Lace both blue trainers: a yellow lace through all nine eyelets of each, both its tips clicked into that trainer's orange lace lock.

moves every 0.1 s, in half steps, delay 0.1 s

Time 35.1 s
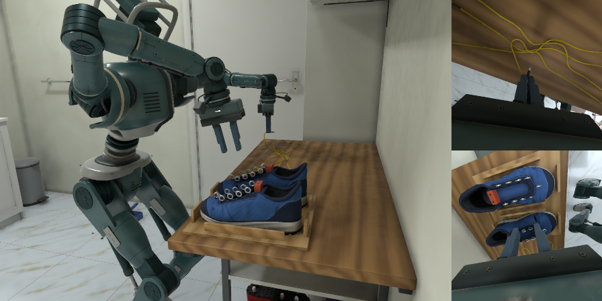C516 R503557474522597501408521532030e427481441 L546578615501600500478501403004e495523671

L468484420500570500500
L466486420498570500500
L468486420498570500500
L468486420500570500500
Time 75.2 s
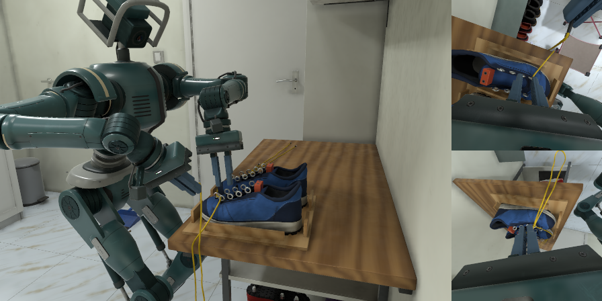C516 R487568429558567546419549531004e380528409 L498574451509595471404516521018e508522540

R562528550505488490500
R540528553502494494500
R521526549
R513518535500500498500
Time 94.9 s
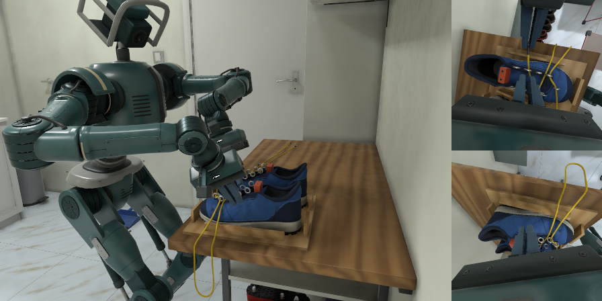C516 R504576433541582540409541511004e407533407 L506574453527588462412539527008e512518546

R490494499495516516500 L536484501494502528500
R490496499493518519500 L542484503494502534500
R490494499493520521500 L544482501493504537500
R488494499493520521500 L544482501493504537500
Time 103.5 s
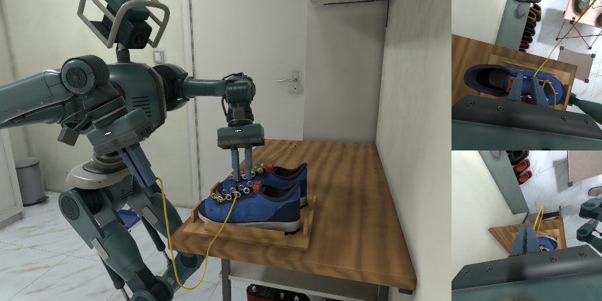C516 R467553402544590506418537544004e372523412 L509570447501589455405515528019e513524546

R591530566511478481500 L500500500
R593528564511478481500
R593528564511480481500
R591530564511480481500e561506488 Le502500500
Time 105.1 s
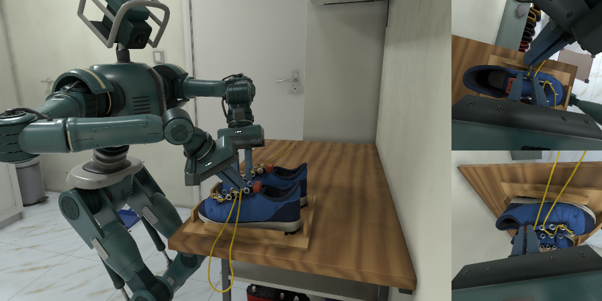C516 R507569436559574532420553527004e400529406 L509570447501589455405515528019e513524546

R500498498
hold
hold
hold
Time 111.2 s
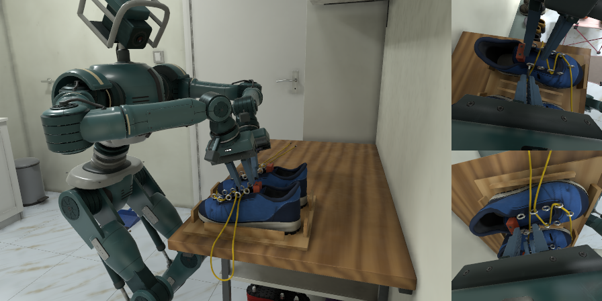C516 R510573452532592524408525529024e424527410 L517576465505578438407527527004e523531573

R506500504 L500516496
R506504504 L500516496
R506508504 L500506494
R504514502 L497502490
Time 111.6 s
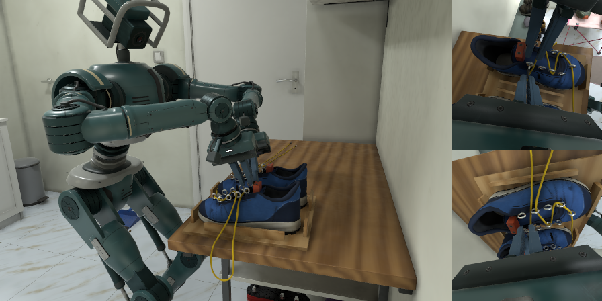C516 R512574452533591525407526528010e425527410 L517579464505578437407527526004e523533572

R506516502 L495500484e497494482
R504512502 L495498482e497492482
R502508502 L495496482
R500504500 L495498486
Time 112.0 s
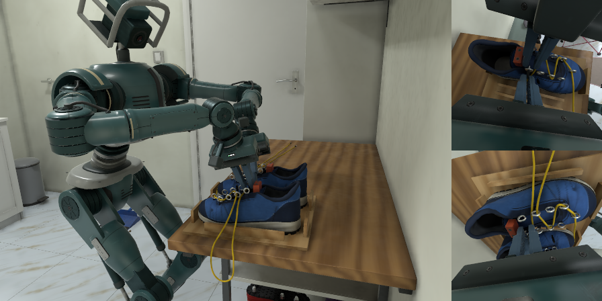C516 R512576453533591525408526528010e426528411 L516578460505578438407527526004e522532569

L497498492
hold
hold
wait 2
R502500500500500500490
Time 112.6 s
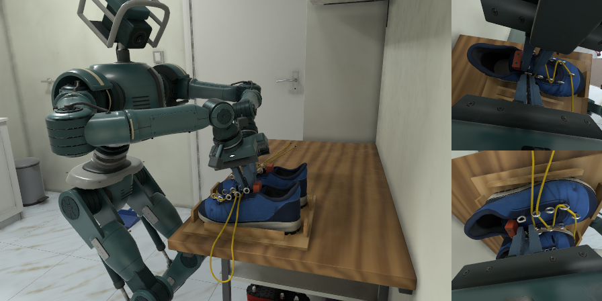C516 R512576453533591525408526528010e426528411 L515578459505578437407527526004e522532568

hold
R502498500
hold
hold
R500500500
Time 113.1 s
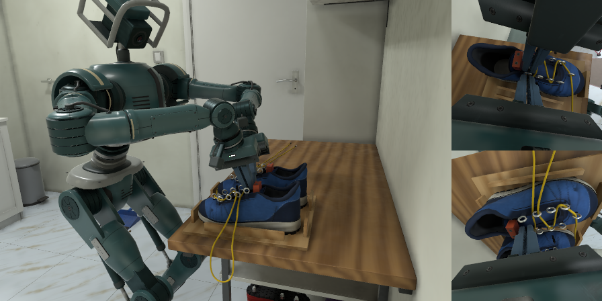C516 R513576452533591525408526528004e426528411 L515578460505578437407527526004e522532568

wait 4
R498500502
hold
hold
R500500500500498500500 L502500498
hold
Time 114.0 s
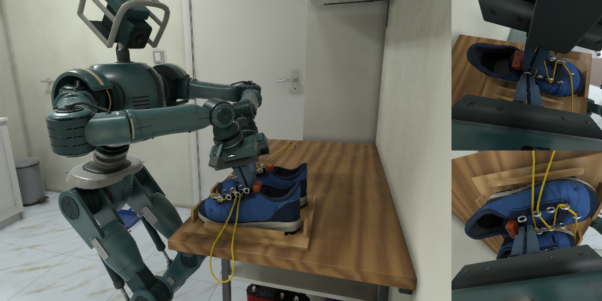C516 R513576453533591524408526528004e426528411 L515578460505578437407527527004e522532568

L502500498500498500510
L500500500500498500505
R500500500498500500500 L496500500500500500500
R498498494488504503500 L496500502498502500500
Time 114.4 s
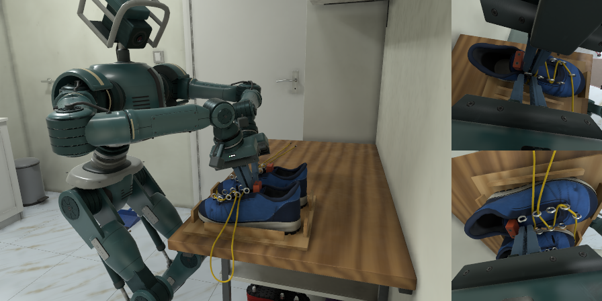C516 R513576453533591525407526528004e426528411 L515578459505578438407527526008e522532568

R497494490478506506500 L500500502496502502500
R495490486470508506500 L500500502490502503500
R495488484467510508500 L500498502484504503500
R493486484470510508500 L500498502484504505500
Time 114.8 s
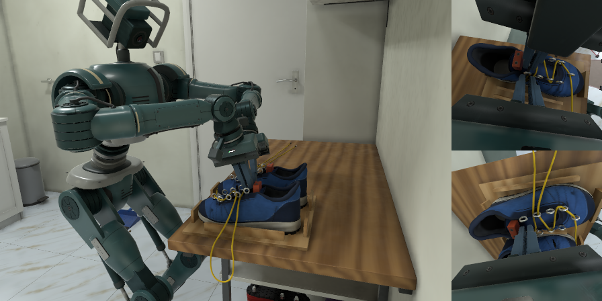C516 R512575450529595508407526527004e430524412 L515578460503575434407527526008e523534571

R493484484476508506500e521472511 L500496502486504505500
R491484485486504503500 L498494502492502503500
R493484486 L496490502
R493486488508498499500 L498484502502500498500
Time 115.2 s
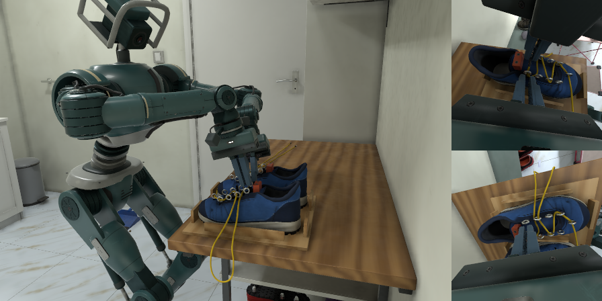C516 R510572447526596493408527528004e432520413 L515577460500569428407527526008e523536574

R493488488516496497500 L498482504508498497500
R493488488514496497500 L494480504512496497500
R495486486508498497500 L496480502514496499500
R497490486512496499500 L505482492519498507500
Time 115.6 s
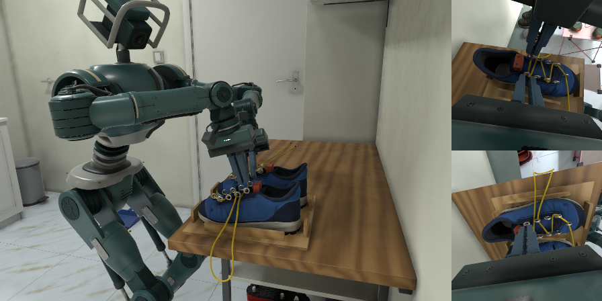C516 R509569445527596501408526528004e428521411 L514574461502572431407527526008e523533573

R497498484520496499500 L515482479523498514500
R497502482526494500500 L518484471527498520500
R495500482526494498500 L520482469528496522500
R497500486522494498500 L516490473523498518500
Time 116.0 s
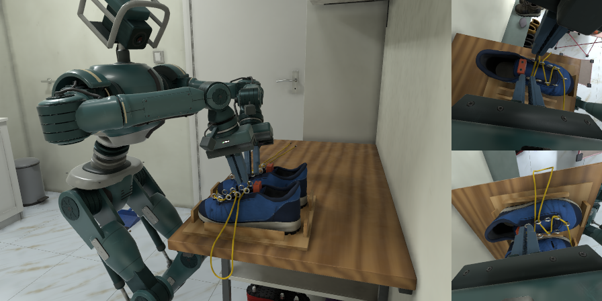C516 R508568442528595514407524528004e423523410 L517570457496583444405515528008e521528563

R497500490516496499500 L508500475515498513500
L501516480509498507500
R500500498502500500500 L497526482
L497524488
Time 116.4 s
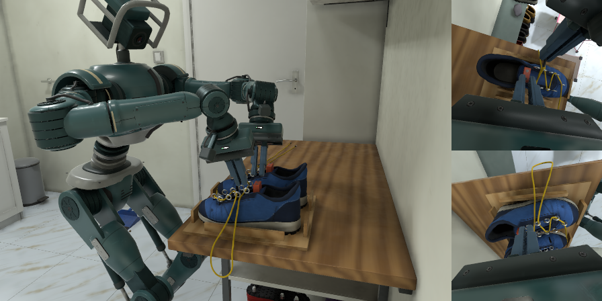C516 R507568440529592526406521528004e420525409 L518570452488588455404500527008e515527550

L500518496
hold
hold
hold
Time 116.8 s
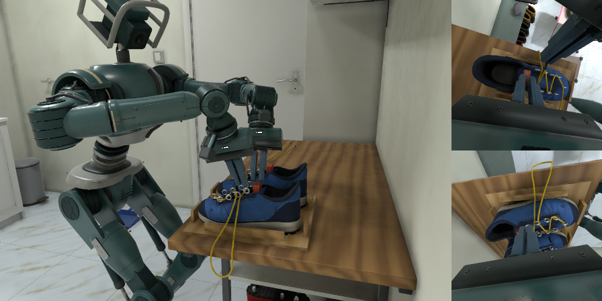C516 R507568440529592526406521528004e420525409 L518572451488588454404501527008e515527550

hold
L500514498
R502502498
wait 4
R505500486496494496500
R512500469489488491500
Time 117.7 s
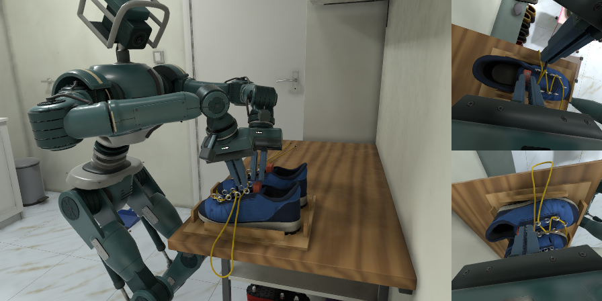C516 R508568439529592525406523526004e420525409 L518572451488588454404501527008e515527550

R517498455483484485500
R518498447481484483500
R518502439483482481500
R517510433488482479500
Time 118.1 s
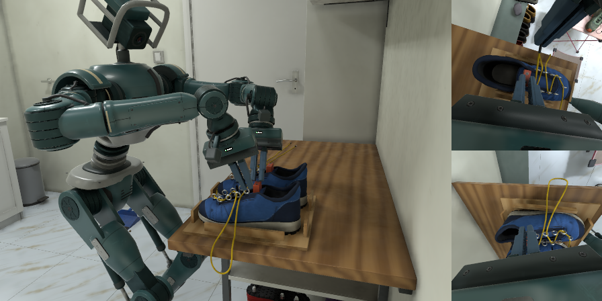C516 R511568430536591518407534514004e418525408 L518572451488588454404501527008e515527550

R515522425496484478500
R510532419507486479500
R504540417513488481500
R498542418515490481500
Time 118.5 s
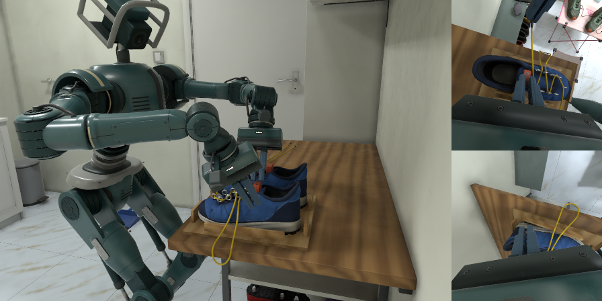C516 R513573412549584524413550503004e412530407 L518572451488588454404501527008e515527550

R490538416511496483500
R478532415505504486500
R466522416497512490500
R456514415491518493500
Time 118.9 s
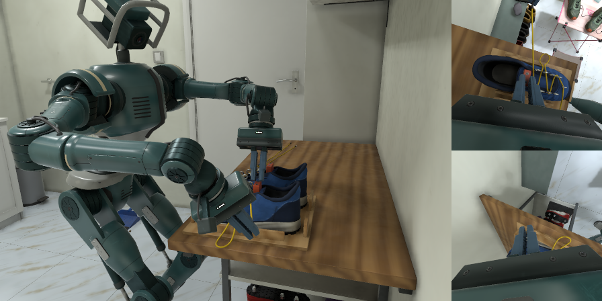C516 R510579397557577528419558506004e409534407 L518572451488588454404501527008e515527550

R450508415487520493500
R446506418488522495500
R444506418486524495500
R444506418486524495500
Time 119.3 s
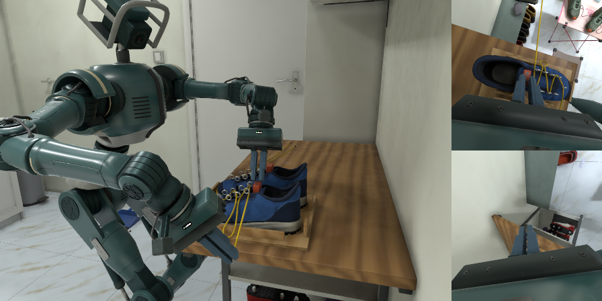C516 R498581380564576512423563513004e399533407 L518572451488588454404501527008e515527550

R444506416486524495500
R446506416486524495500
R444506416486524495500
R444506418486524495500
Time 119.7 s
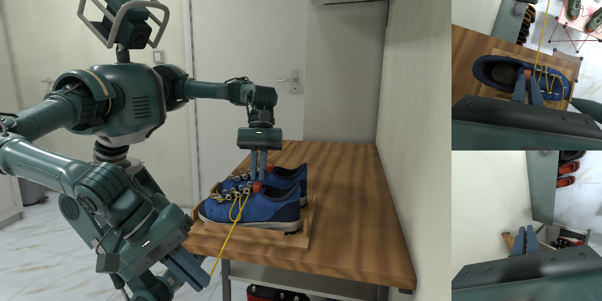C516 R485582360567573490429568520004e387531408 L518572451488588454404501527008e515527550

R444506420488524495500
R448506423488524495500 L500514498
R458504439490518497500
R473504460494512498500
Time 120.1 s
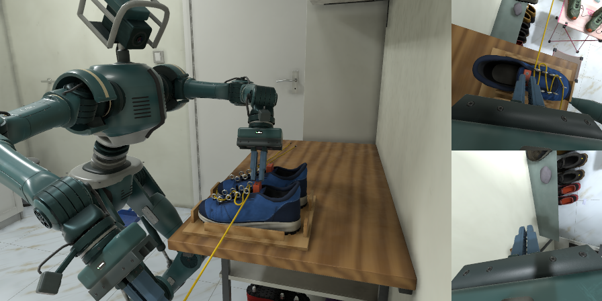C516 R474582346567570474435572524004e383530408 L518572451488588454404501527008e515527550

R486504479496506498500
hold
R500502500500500500500
hold
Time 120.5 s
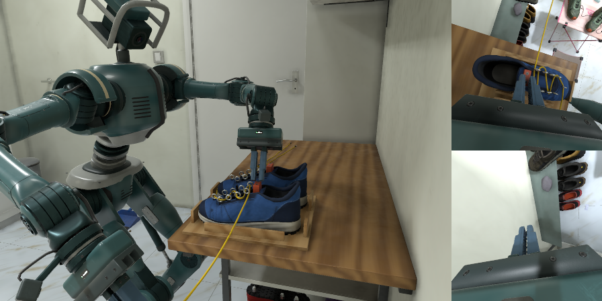C516 R472582343566568470436573525004e382530409 L518572451488588454404501527008e515527550

hold
R502502498
R500502494
R499502490
R497504488500502502500
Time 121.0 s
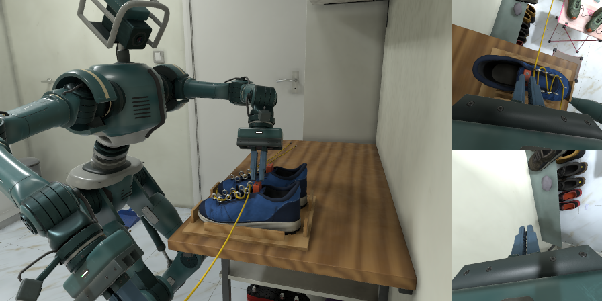C516 R472582342566568470436573525004e382530409 L518572451488588454404501527008e515527550

R497504488498502502500
R495502486498502500500
R497502488498502500500
R497504488
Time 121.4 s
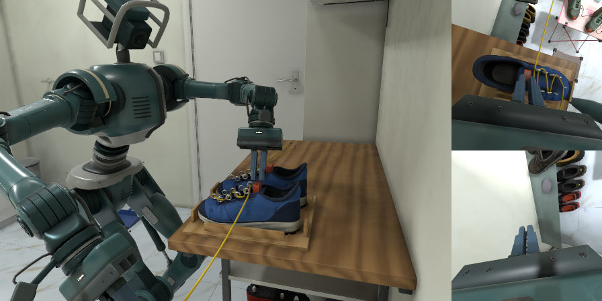C516 R471582340566569468436573525004e383530409 L518572451488588454404501527008e515527550

R497504488e506494498
R495502488498502500500
R497500488
R497504488498502502500
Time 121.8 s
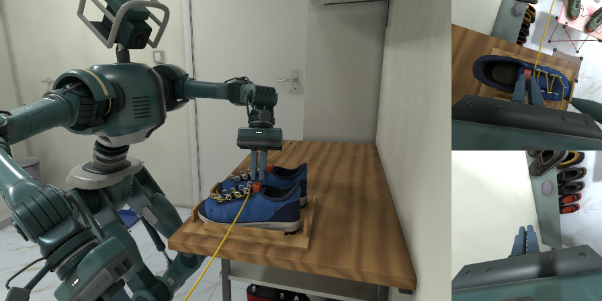C516 R470583338565568467436573525004e384530408 L518572451488588454404501527008e515527550

R497504488
R497502488
R497502486500502500500
R497504486
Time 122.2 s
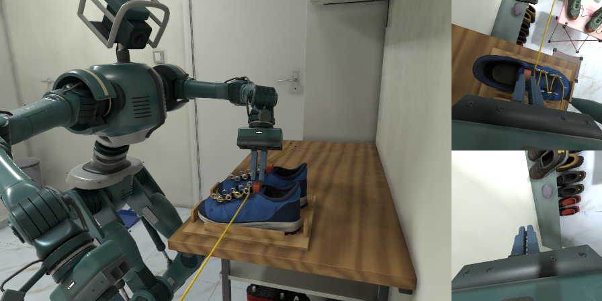C516 R469583336565568466436573525004e384530408 L518572451488588454404501527008e515527550

R500502502500500500500 L502502498500500500500
hold
hold
L500502500
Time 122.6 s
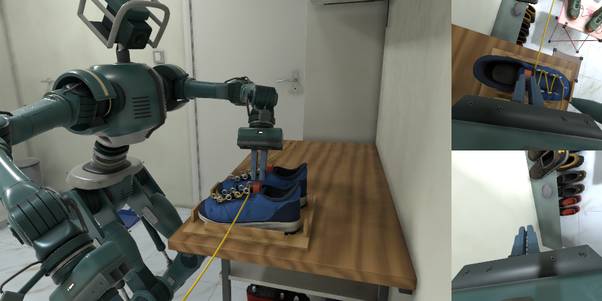C516 R469583335564568466436573525004e384530408 L519572451488588454404501527009e515527550

hold
hold
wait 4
R512494523504498502500
R526486550512494503500
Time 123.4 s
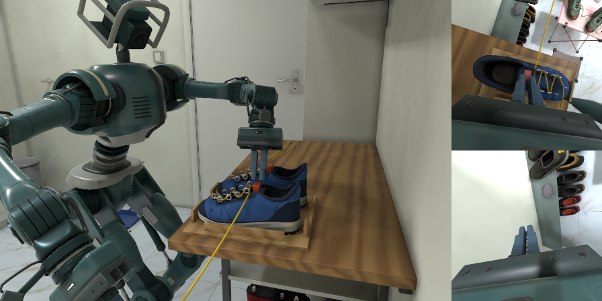C516 R470583337564569467436572526004e384530408 L519572451488588454404501527008e515527550

R537478576521488507500
R542476589525484506500 L500500500
R547472597526484506500 L500484506
R547472597526484506500 L501466510500500500510
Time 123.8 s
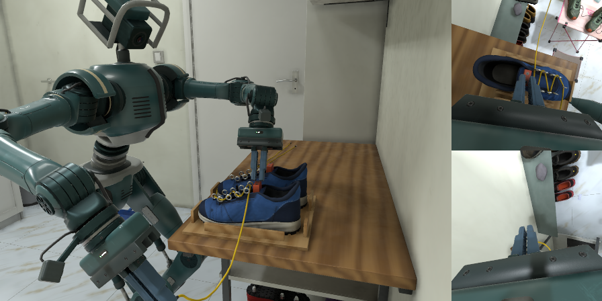C516 R479578355564575485430565530004e385529408 L518571451488588454404501527008e515527550

R549470599526484506500 L500460504496500496500
R547470599526484506500 L499470492492500495500
R547470599528482506500 L499478482485500493500
R547472597528482506500 L496482476481500491500
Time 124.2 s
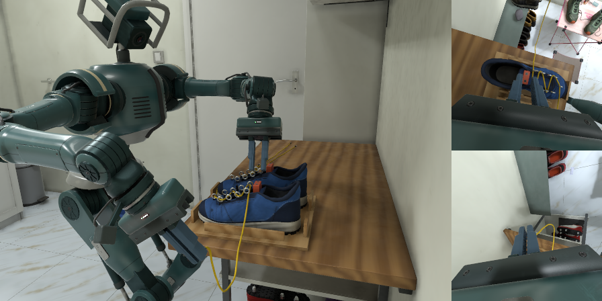C516 R489571375561579508424556533004e390529407 L518564450491586449404506527018e516524552

R549472599528482506500 L494482474481500491500
R549474599530482506500e552496496 L494482476481500489500
R547474595531480508500 L496482476479498489500
R547474593531480508500 L496484476481498491500
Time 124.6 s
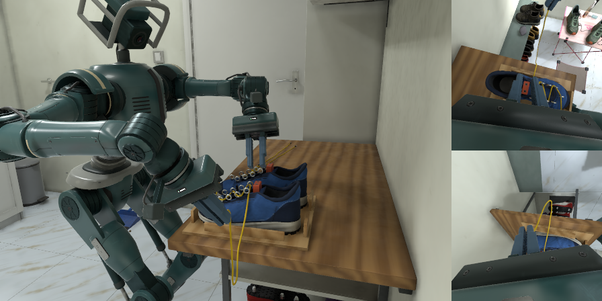C516 R498566393556577530418546533004e397529406 L517561446497579439404515525018e517524553

R547476593531480508500 L496488476483500493500
R544476589530482506500 L494496476487502493500
R542478585528484506500 L494508478494500496500
R538484580525486506500 L495514480
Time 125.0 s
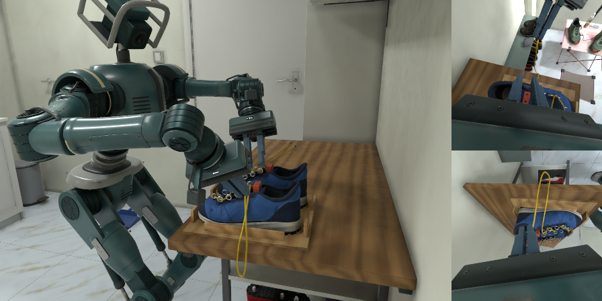C516 R508561412546571554411535530004e411529407 L516559441501572431405523523018e517525553

R531500574516490503500 L497512488
R523514565508494501500
R514520551504498500500
R509518535
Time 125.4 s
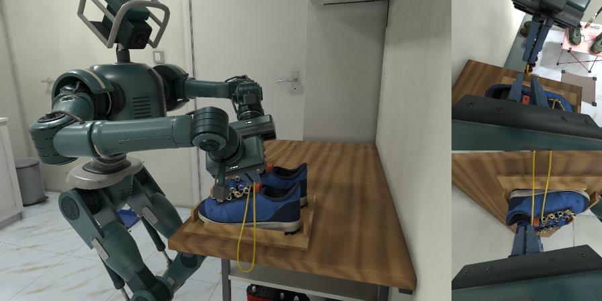C516 R514562428541565564409530528004e419532409 L516561438501572431405523523018e516526551

R505510518
R502502506
hold
hold
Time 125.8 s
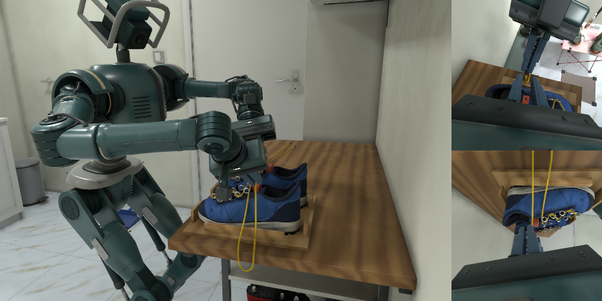C516 R515563431541565564409530528004e419533409 L516561439501572431405523523018e516526551

hold
hold
hold
hold
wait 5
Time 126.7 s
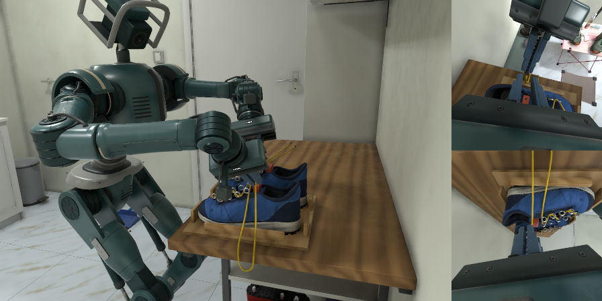C516 R515563430541565564409530528004e419533409 L516561439501572431405523523018e516526551

L499506492502500498500
L501510486504498498500
L501510484506498498500
L501506486
